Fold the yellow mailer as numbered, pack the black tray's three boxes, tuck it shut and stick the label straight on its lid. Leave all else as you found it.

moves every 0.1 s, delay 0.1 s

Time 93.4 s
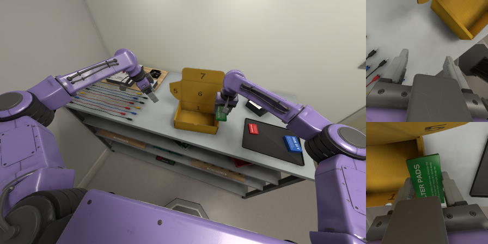C553 R543629365502599513599500485055e587574290 L460616381532594512536499407070e394563306 E513553

R461527510501503500500e464512512
R476538508501502500500e474517507
R488547505e482523503
R496550504e487525501
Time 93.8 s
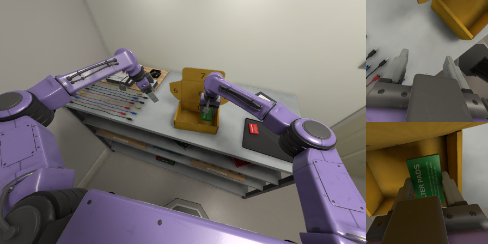C553 R529640369503599513598500481055e577578294 L460615381532594512536499407070e394563306 E513553

R499544502e492521499
R500534501e494517499
R500521500
R500510500500500500519
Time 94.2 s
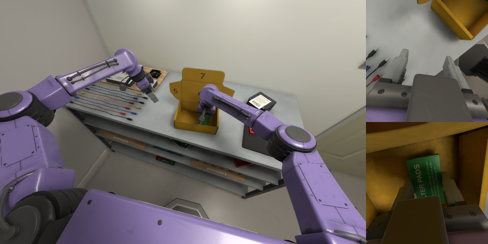C553 R529653370503599513598500481055e574585294 L460615381532594512536499407070e394563306 E513553

hold
hold
hold
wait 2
R502478498
